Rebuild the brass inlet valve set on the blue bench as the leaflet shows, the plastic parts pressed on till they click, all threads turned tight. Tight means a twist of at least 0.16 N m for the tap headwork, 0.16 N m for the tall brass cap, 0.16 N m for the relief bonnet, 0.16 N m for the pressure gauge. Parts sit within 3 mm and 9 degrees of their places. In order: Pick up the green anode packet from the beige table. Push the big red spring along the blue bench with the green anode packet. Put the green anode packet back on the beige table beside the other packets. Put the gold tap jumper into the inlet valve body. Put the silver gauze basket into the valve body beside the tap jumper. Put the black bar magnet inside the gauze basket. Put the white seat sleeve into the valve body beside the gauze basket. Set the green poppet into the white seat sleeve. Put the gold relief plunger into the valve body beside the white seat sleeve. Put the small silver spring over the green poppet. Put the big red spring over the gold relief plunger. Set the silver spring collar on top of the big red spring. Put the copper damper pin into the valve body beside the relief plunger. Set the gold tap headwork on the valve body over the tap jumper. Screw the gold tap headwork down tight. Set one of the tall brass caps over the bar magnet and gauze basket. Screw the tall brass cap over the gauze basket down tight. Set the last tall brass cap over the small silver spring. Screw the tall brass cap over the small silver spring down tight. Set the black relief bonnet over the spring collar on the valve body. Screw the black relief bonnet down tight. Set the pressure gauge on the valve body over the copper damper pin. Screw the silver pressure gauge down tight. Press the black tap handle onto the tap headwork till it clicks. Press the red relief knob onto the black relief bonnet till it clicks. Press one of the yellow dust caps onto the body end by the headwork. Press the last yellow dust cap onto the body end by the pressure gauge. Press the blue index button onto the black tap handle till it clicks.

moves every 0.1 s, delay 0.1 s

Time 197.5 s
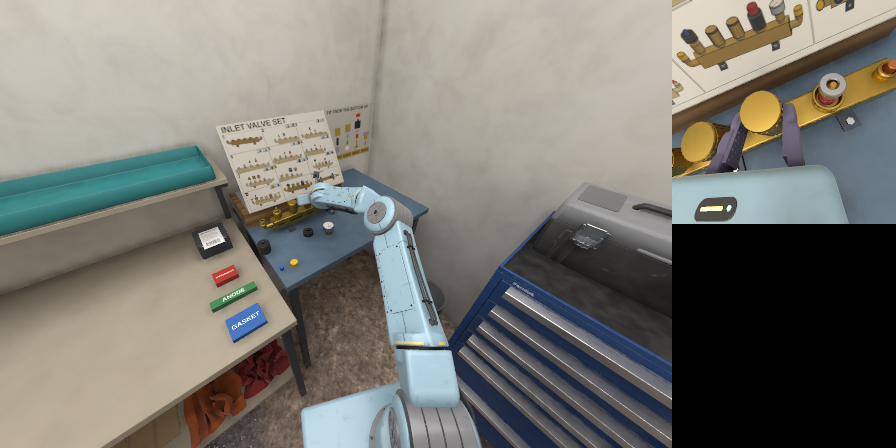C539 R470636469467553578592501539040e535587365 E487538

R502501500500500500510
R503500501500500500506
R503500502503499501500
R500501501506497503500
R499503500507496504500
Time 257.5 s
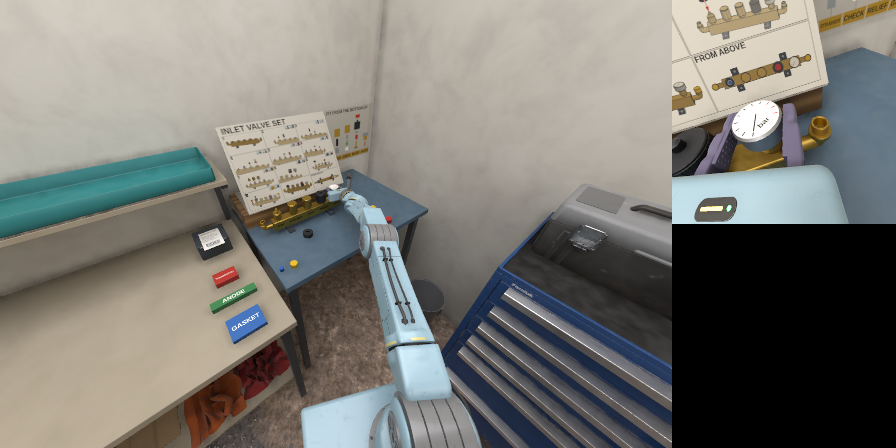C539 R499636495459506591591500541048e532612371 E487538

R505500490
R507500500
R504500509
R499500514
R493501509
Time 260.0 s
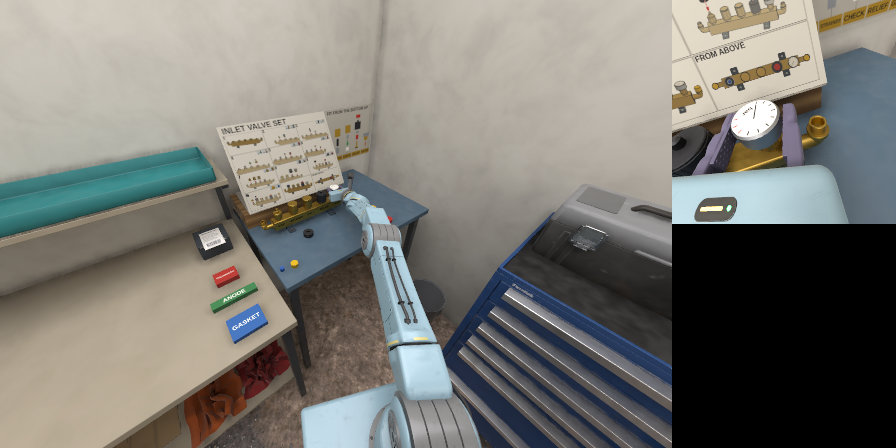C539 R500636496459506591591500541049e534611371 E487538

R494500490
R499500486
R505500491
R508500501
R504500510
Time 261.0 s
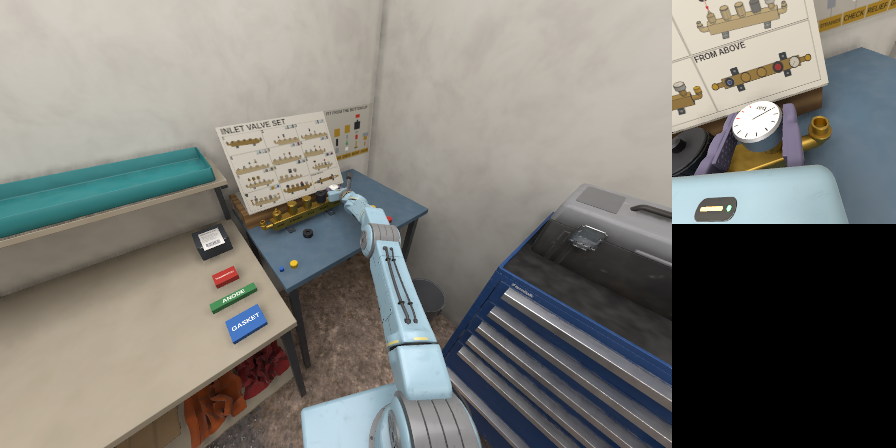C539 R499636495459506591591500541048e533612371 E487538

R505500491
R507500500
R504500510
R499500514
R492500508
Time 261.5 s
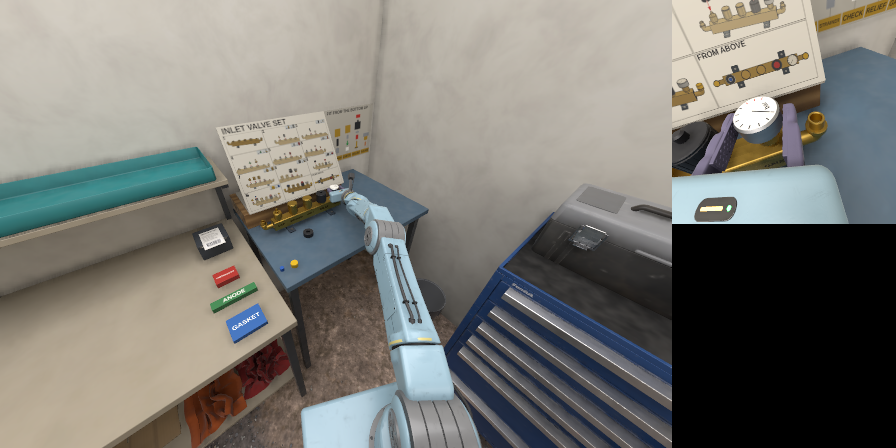C539 R501636495459506591591500542050e536608371 E487538

R490500498
R494500490
R499500486
R505500491
R508500501
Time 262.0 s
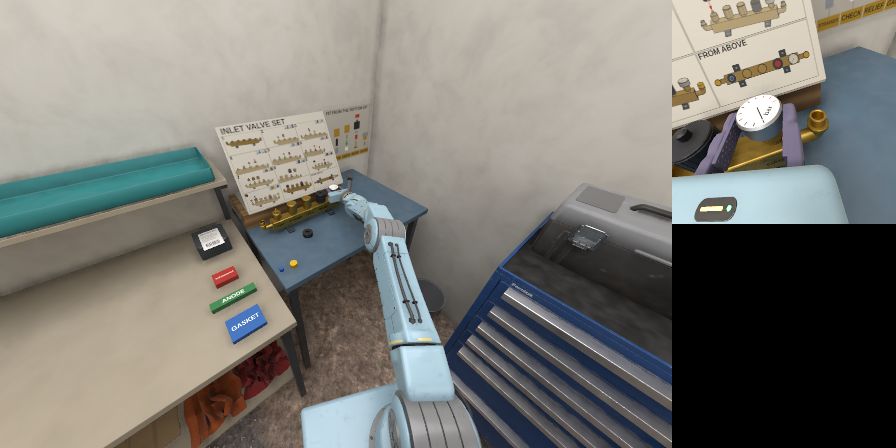C539 R500636493460506591591500540048e535606371 E487538

R504500510
R498500513
R492500507
R490500499
R494500490
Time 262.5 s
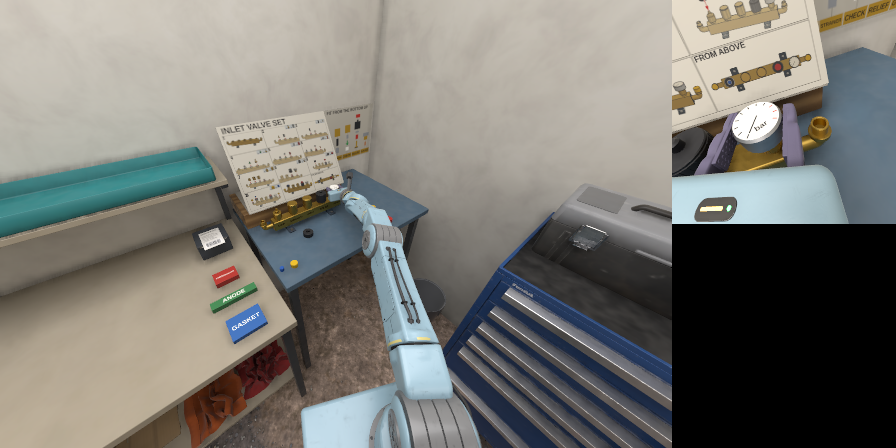C539 R499636496459507591591500541048e535613371 E487538

R500500486
R505500491
R508500501
R504500510
R498500514
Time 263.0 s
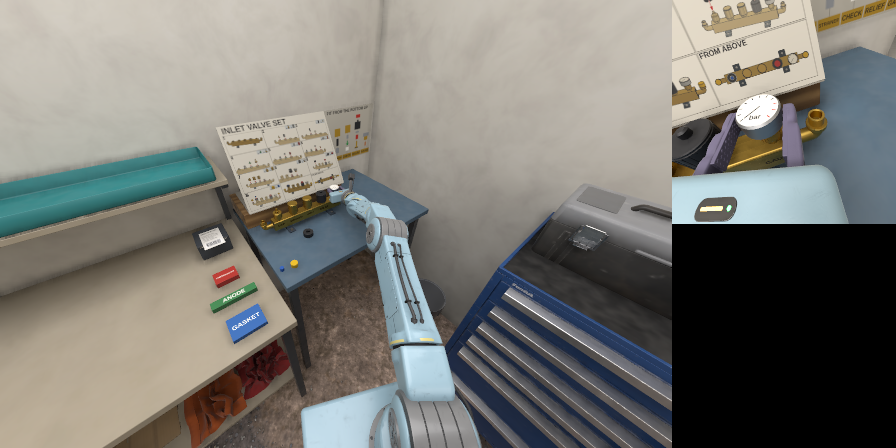C539 R502636494459506591591500541050e537606371 E487538

R492500508
R490500498
R495499490
R500499486
R505499491
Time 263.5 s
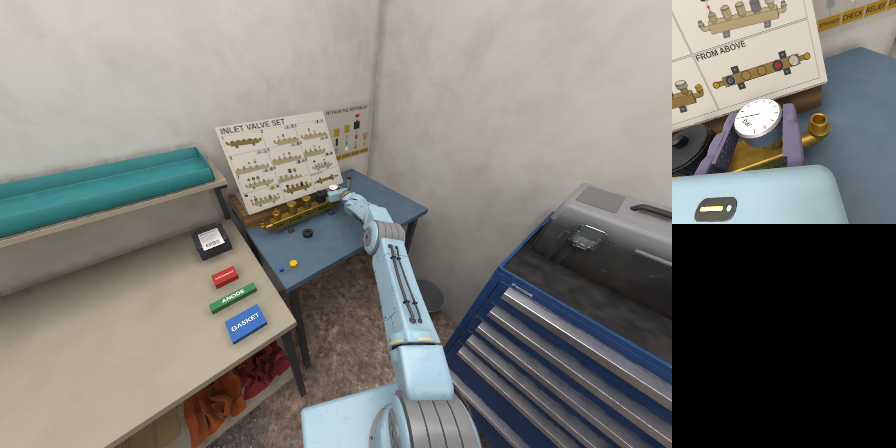C539 R500636494460506591591500541048e535609371 E487538

R508499501
R503500510
R498501514
R493501508
R490500498
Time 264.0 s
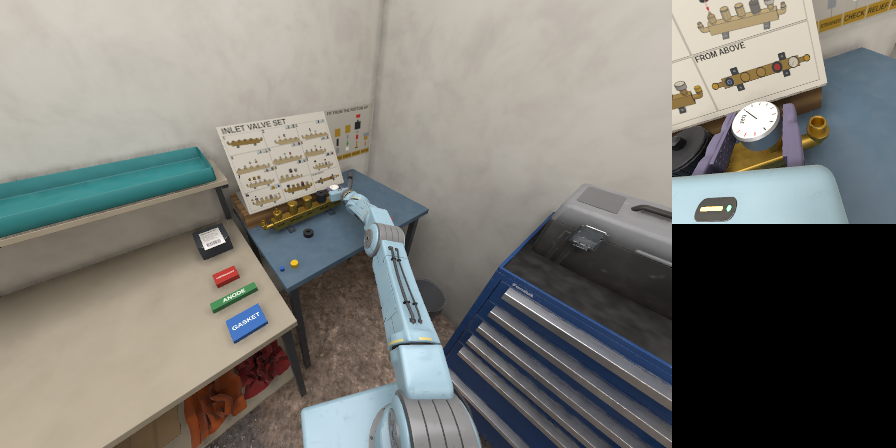C539 R500636496459506591591500542049e536612371 E487538

R494499490
R499499486
R505499491
R509499500
R508500503
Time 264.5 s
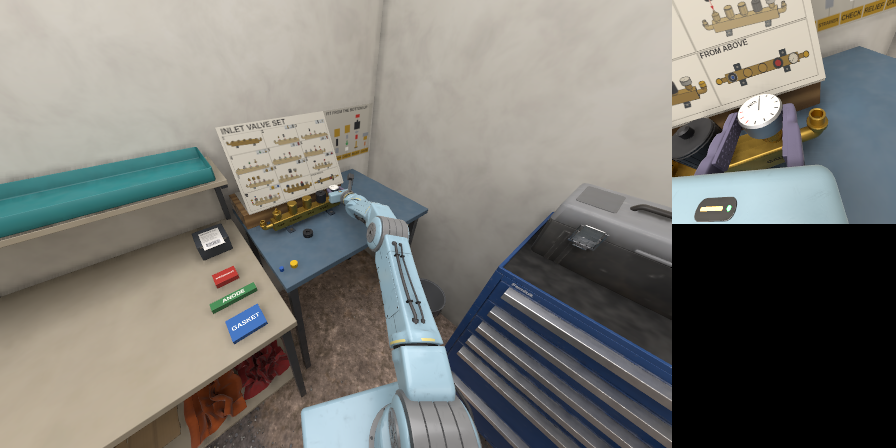C539 R501635493459506591591500541048e538605371 E487538

hold
hold
R500501508
R496501513
R493501508
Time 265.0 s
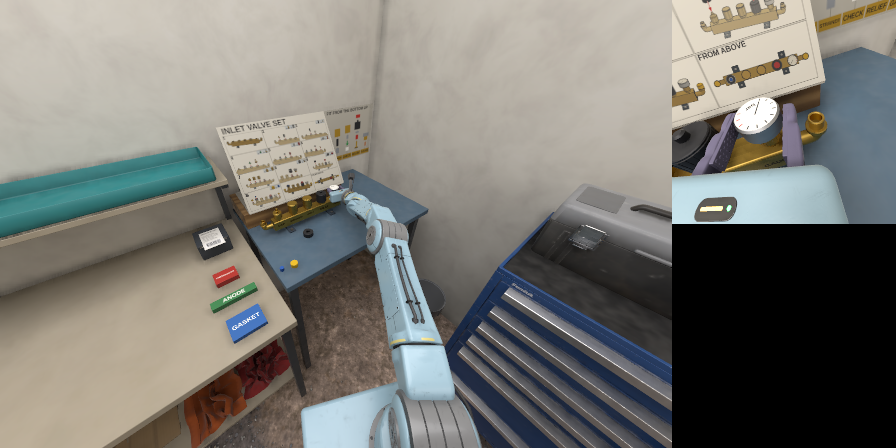C539 R501635495458506591591500542050e538609371 E487538

R491500498
R494499491
R500499487e510475496
R506499491
R508499500
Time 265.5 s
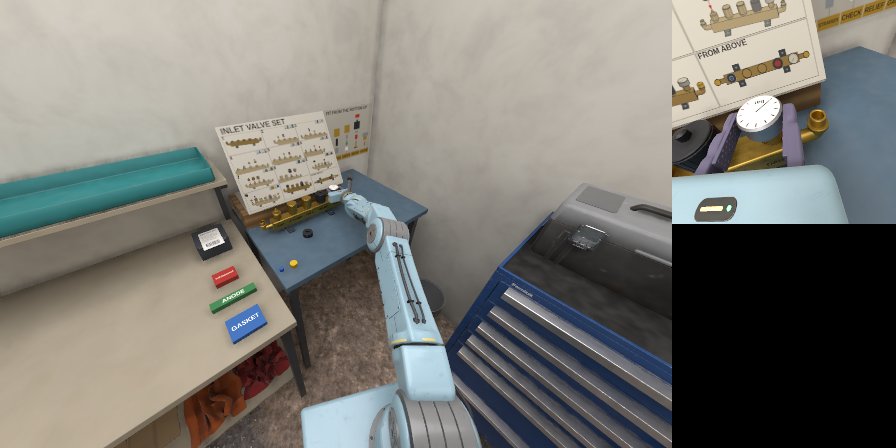C539 R500636492459506591591500541048e538607371 E487538

R504501510
R498501514
R492501508
R490500499
R494499490
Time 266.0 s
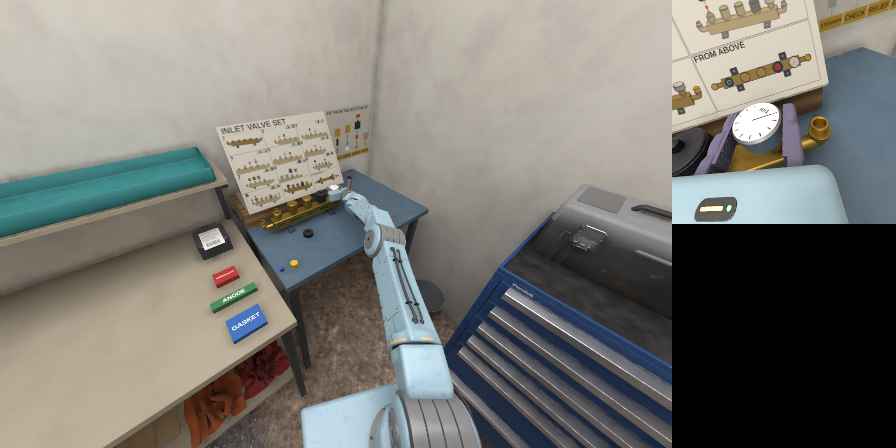C539 R499636496459506591591500541048e536613372 E487538

R500499486
R506499491
R508500501
R504500510
R498500513
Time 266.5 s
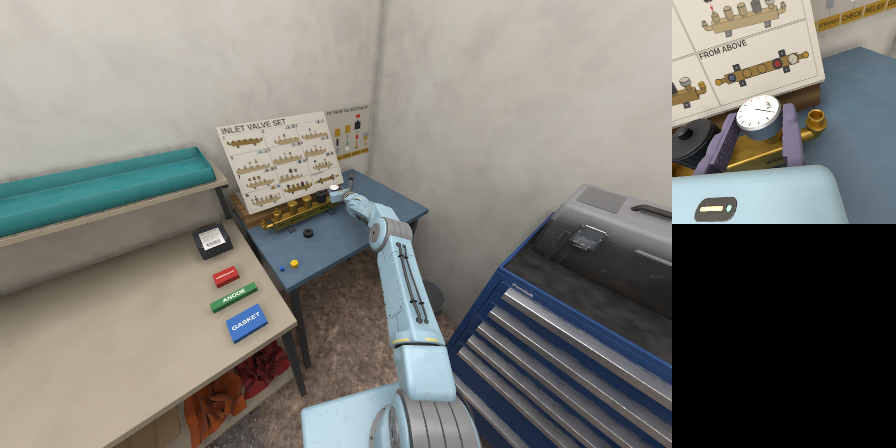C539 R502635494459506591591500541050e540607371 E487538

R492500508
R490500499
R495500490
R500500486
R505500491
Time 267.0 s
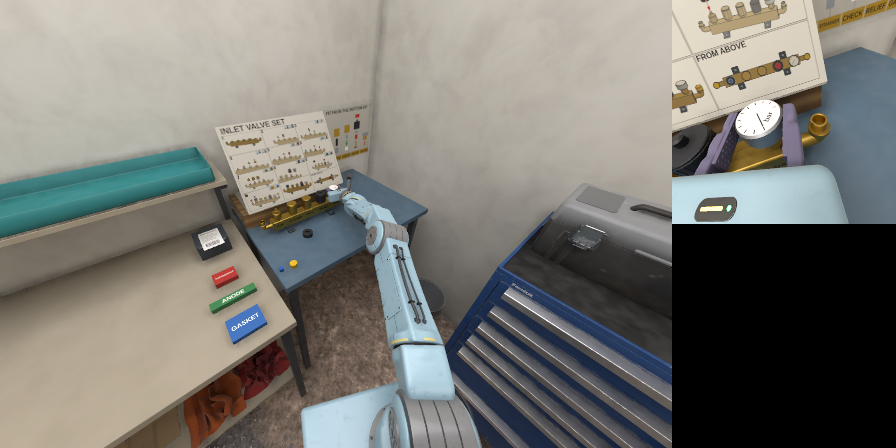C539 R500636494460506591591500541048e538610371 E487538

R508500501
R504500510
R498500514
R493500508
R490500498
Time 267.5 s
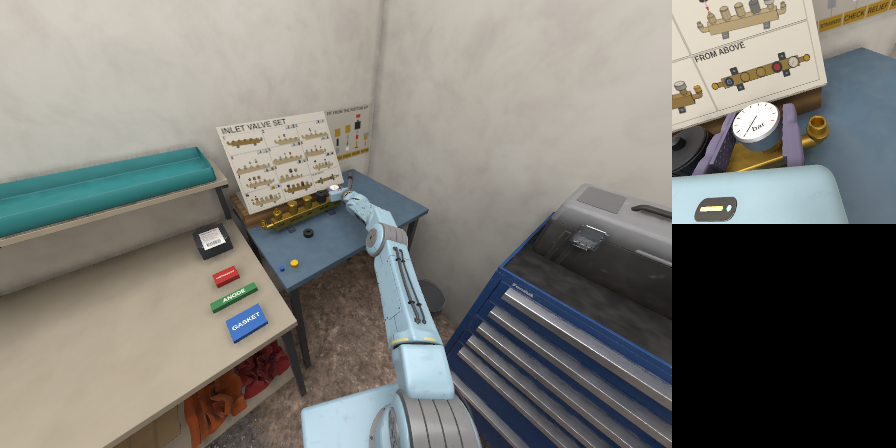C539 R500636496459506591591500542049e538613372 E487538

R495500490
R500500486e513475497
R505500491
R508500501
R504500510
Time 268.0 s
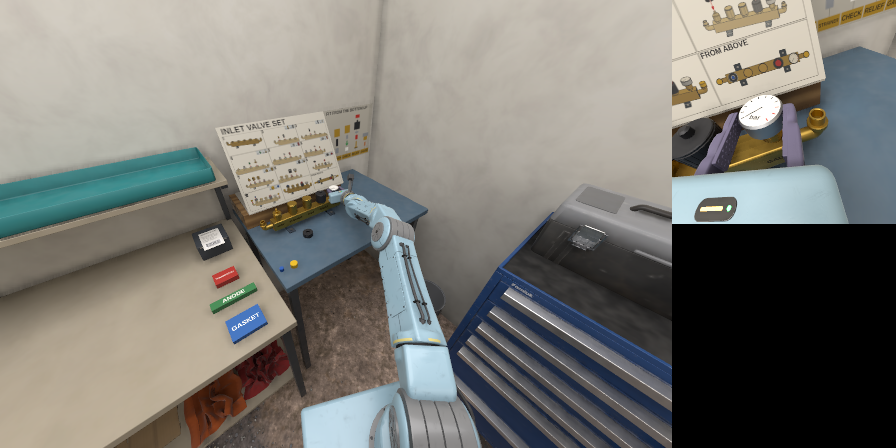C539 R501636493459506591591500541048e541607371 E487538

R498501514
R493501508
R491500499
R494499490
R499500486
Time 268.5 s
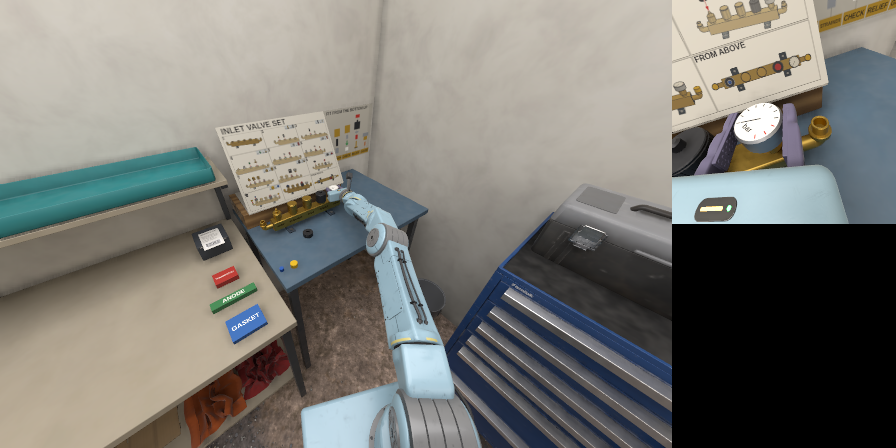C539 R499636495459506591591500541048e538613371 E487538

R506500491
R508500501
R504500509
R498500513
R493500509
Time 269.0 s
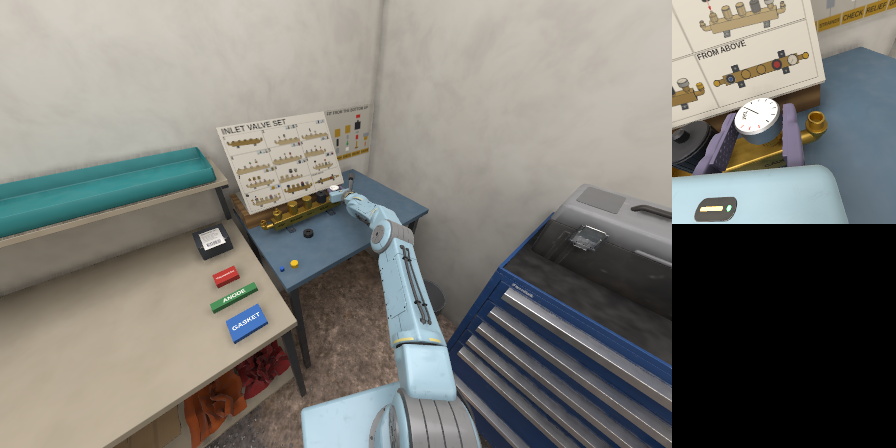C539 R501636495458506591591500542050e542610371 E487538

R491500500
R494500491
R499500486
R505500490e514485498
R509500499e510501500
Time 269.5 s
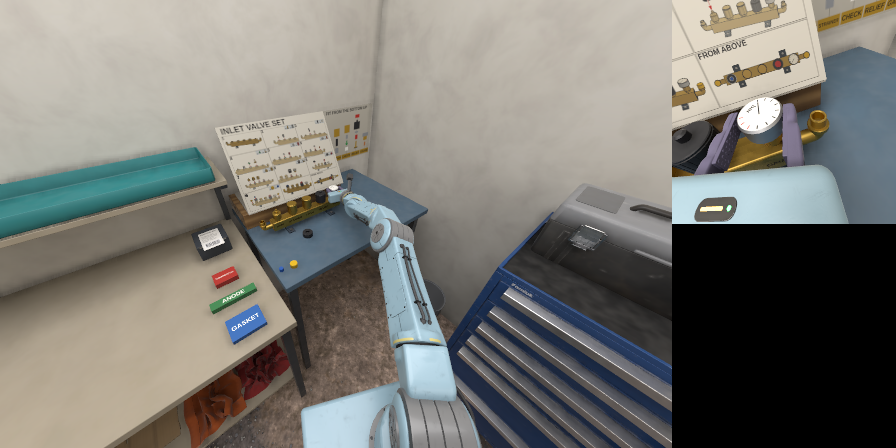C539 R500636493459506591591500541048e541609371 E487538

R505500508e502517502
R499500513e487525503
R495501510
R490500502
R493499493
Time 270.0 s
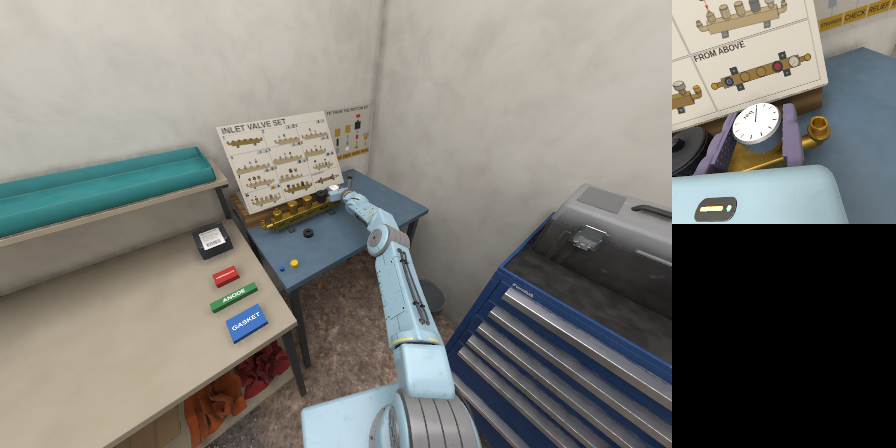C539 R500636496459506591591500541048e540615372 E487538

R498499486
R504499489
R508500496
R506500506
R501500513
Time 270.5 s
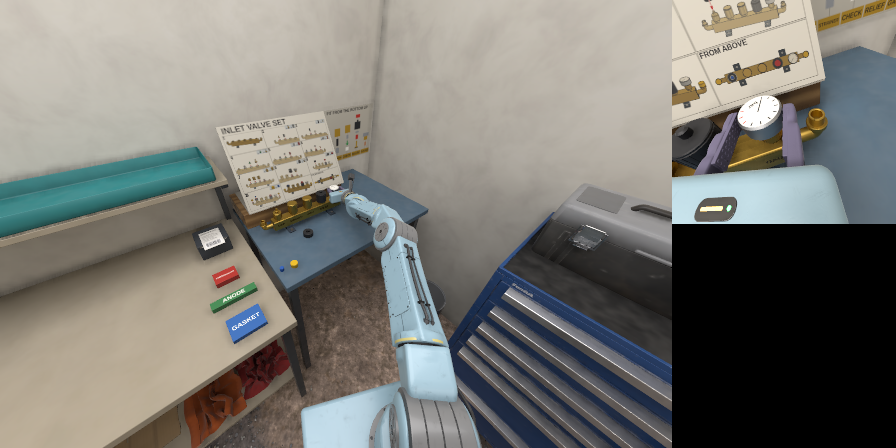C539 R502635493459506591591500541050e543608371 E487538

R495500511e482519502
R491500503
R490500498500501500500
hold
hold
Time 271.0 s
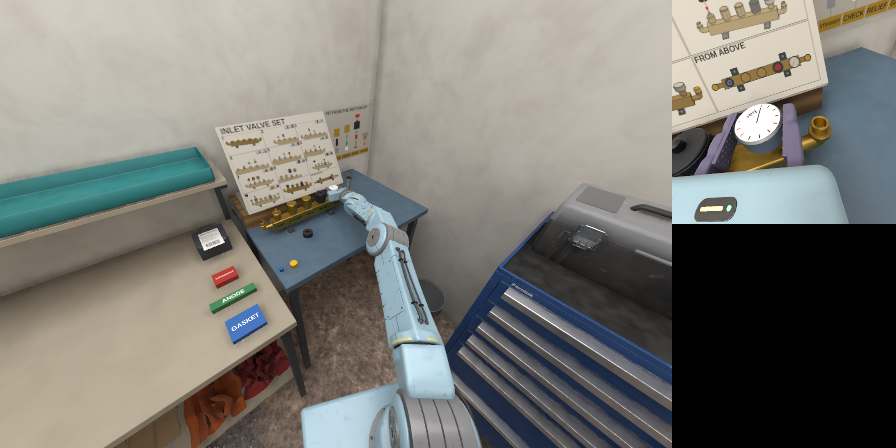C539 R499636495460507591591500541048e538613371 E487538

R494500497
R496500492
R500500486
R505500490
R508500497
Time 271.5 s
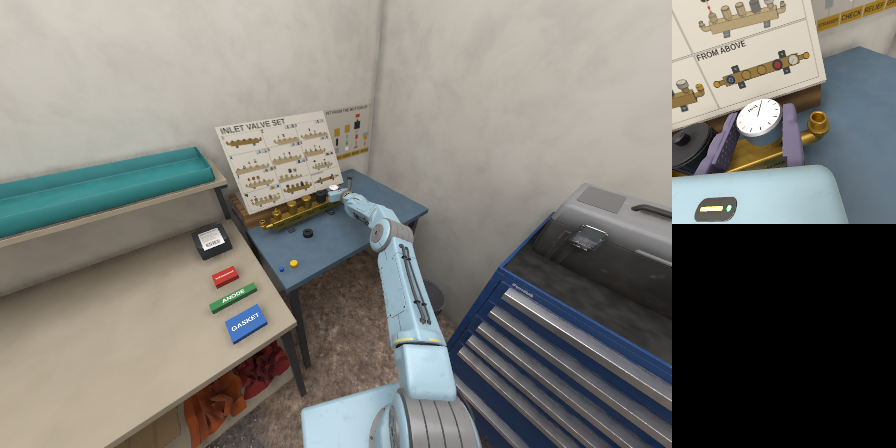C539 R500636493460507591591500540048e541609371 E487538

R504500508
R499500513
R493501509
R490500501
R493500492
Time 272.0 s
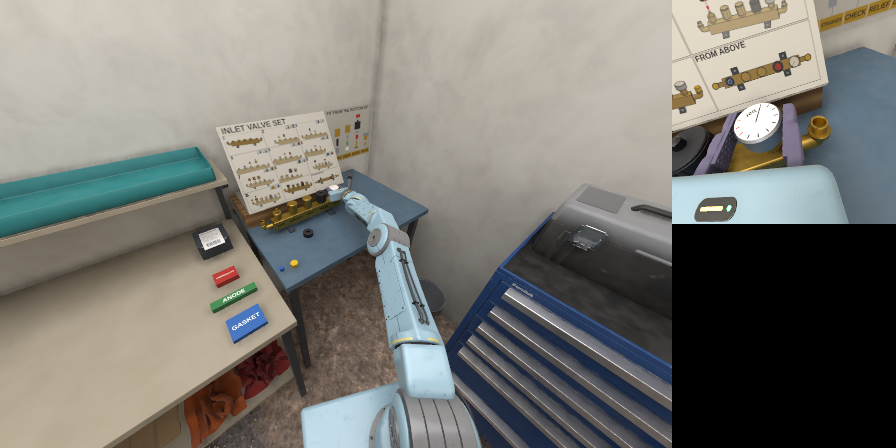C539 R499636496459507591591500541048e539614372 E487538

R499500486
R505500490
R509500498
R505500508
R500500514
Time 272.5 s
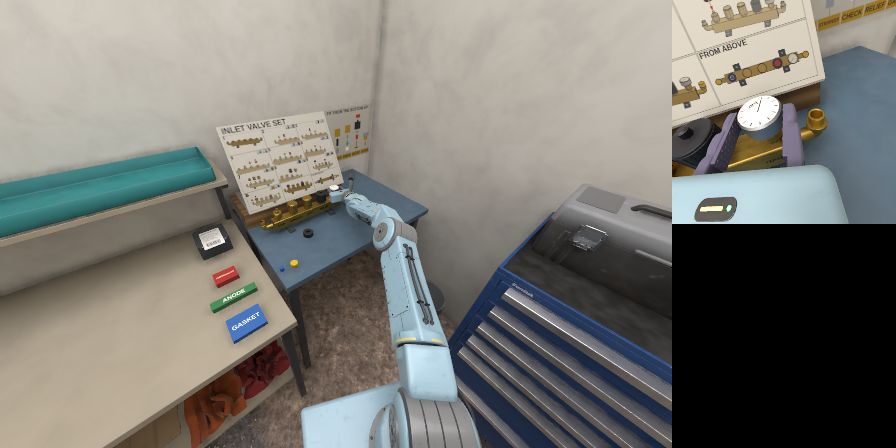C539 R502635493459507591591500541050e543608371 E487538

R494500510
R490500503
R493500494
R498500487
R504500489
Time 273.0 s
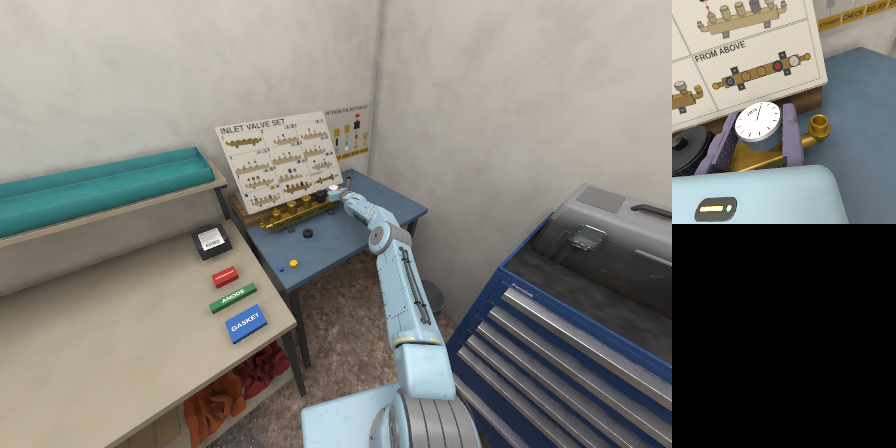C539 R499636494459507591591500541048e540612371 E487538

R509500496
R506500506
R501500513e487523503
R495500511e481519502
R490500503e487504500
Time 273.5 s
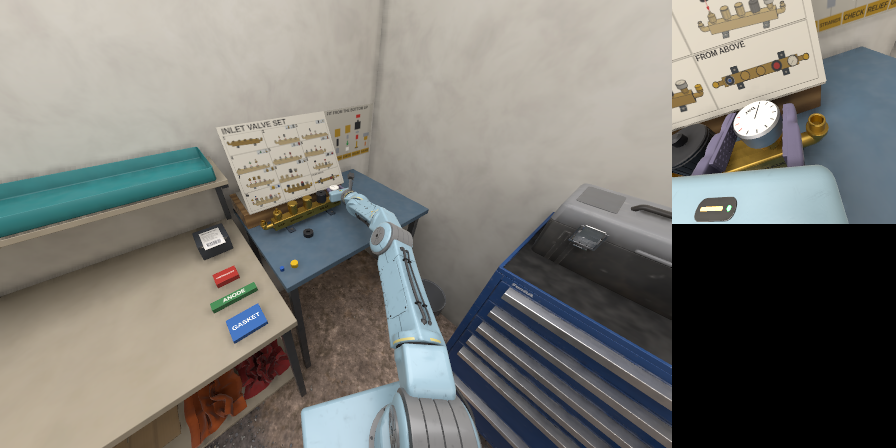C539 R501636496458507591591500542050e541613372 E487538

R492499494e499487499
R497500487e508475497
R504500488
R509500493
R507500504
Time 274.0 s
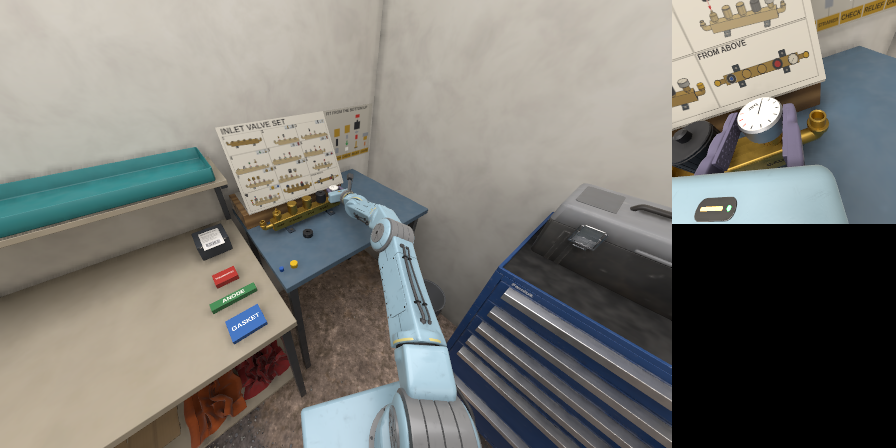C539 R501636493460507591591500540048e541608371 E487538

R501500513
R495500511
R490500503
R492500494
R497500487
